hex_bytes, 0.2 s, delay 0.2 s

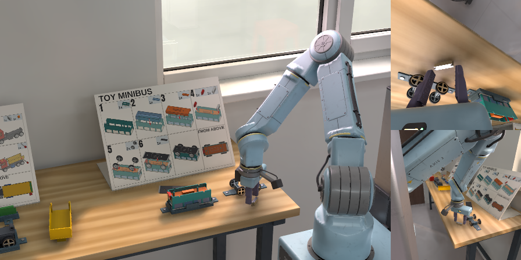R 154 992 1616, 0 100 0, -46 0 -89, 42. Camera 1016, 0 43 90, 100 0 0

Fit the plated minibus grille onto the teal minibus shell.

7FC7FF8278008008006AE
